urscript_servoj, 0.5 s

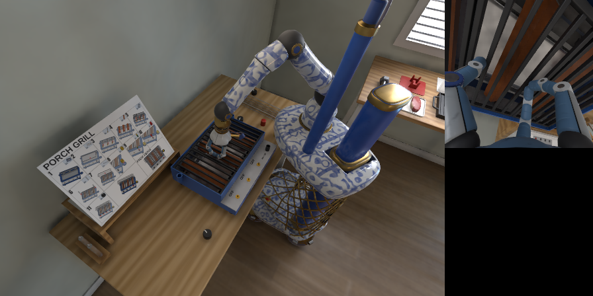R joints -71 39 13 99 -14 41 -28, 147 485 138, 3 4 -100, -50 87 2, 63, tips 0 -67 146, 5 25 139, -6 25 140. Torso joints 580. Base. Camera -464 829 1020, 55 -32 -77, -48 -88 3
servoj([-1.2344, 0.6776, 0.2275, 1.7346, -0.2529, 0.7126, -0.4942])
rq_move(142)
set_thumb([0.000, -0.067, 0.146])
set_index([0.005, 0.025, 0.139])
set_middle([-0.006, 0.025, 0.140])
set_torso([0.580])
set_base([0.000, 0.000, 0.0000])

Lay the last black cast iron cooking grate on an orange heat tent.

servoj([-1.2373, 0.6798, 0.2261, 1.7328, -0.2545, 0.7148, -0.4923])
rq_move(113)
set_thumb([0.000, -0.075, 0.146])
set_index([0.025, 0.029, 0.144])
set_middle([-0.026, 0.029, 0.144])
set_base([0.000, 0.000, 0.0002])
